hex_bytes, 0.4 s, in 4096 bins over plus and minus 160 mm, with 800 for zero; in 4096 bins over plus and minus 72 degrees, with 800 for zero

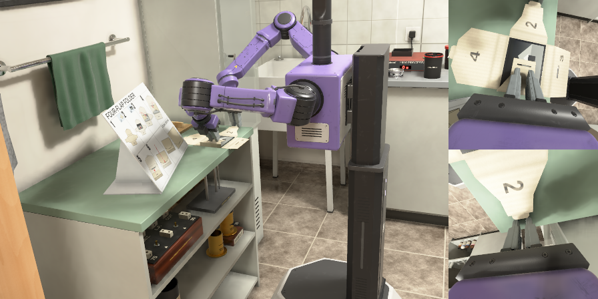R 8 604 1914, 12 96 25, -89 0 46, 14. L -84 596 1733, 25 81 54, 90 1 -44, 15. Base. Camera 626, -3 35 94, 100 8 0

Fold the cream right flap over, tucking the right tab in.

8267FC7B780377E7FFE22800800800800800800D60800800800
